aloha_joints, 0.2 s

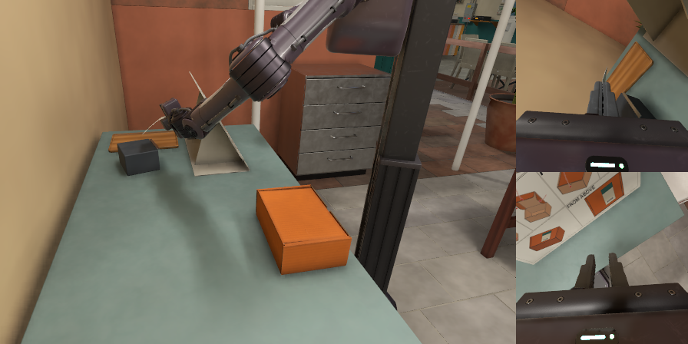R joints 79 72 -111 131 -53 -39 138, 371 -240 983, 35 0 -94, 0 -100 0, 20. L joints 40 41 -83 77 15 17 -11, 606 65 973, 64 -74 -19, -40 -12 -91, 0. Torso joints 882. Base. Camera 83 1034 1314, 20 -87 -45, -97 -24 4
[0.703, 0.716, -1.441, 1.336, 0.265, 0.294, -0.195, 0.00, 1.377, 1.249, -1.931, 2.294, -0.928, -0.681, 2.413, 0.18, 0.882, 0.000, 0.000, 0.000]

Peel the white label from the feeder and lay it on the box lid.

[0.697, 0.776, -1.450, 1.399, 0.263, 0.373, -0.205, 0.00, 1.377, 1.247, -1.931, 2.289, -0.928, -0.677, 2.411, 0.18, 0.882, 0.000, 0.000, 0.000]
